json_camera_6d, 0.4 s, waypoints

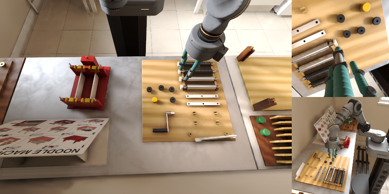R 175 -108 581, -3 37 93, -94 31 -15, 45. Base. Camera 632, 2 -38 -93
{"arm": {"position": [0.175, -0.108, 0.581], "rotation": [0.348, 0.876, -0.335, -0.937, 0.314, -0.152], "gripper": 0.045}, "base": [0.000, 0.000, 0.000]}

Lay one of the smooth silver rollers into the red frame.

{"arm": {"position": [0.260, -0.090, 0.604], "rotation": [0.497, 0.809, -0.313, -0.868, 0.453, -0.204], "gripper": 0.045}, "base": [0.000, 0.000, 0.000]}
